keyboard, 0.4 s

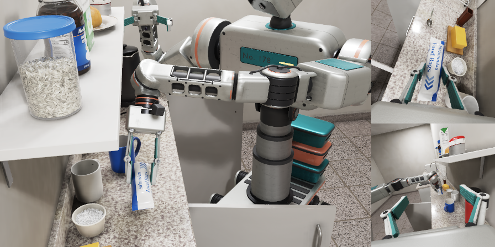R -146 352 1337, 8 7 -99, -100 -2 -9, 144. L -134 605 841, -9 81 -58, -96 -22 -16, 49. Camera 711, -1 47 88, 100 3 0

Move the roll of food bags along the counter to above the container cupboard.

L> d4 r6 w5 x9
